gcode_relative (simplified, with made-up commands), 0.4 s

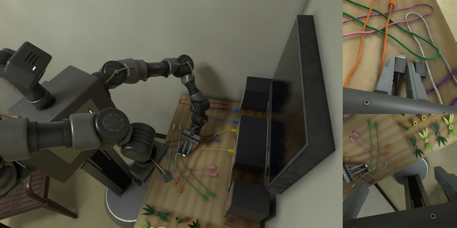R 456 36 467, 0 0 -100, 0 -100 0, 110. L 370 309 27, 0 -77 -64, -100 1 0, 19. Base. Camera 692 -75 1084, -42 43 -80, 82 55 -13

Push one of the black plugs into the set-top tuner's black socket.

T2 G91 G1 X20.9 Y-4.0 Z40.4 A0.2 B0.0 C10.4 S0.0
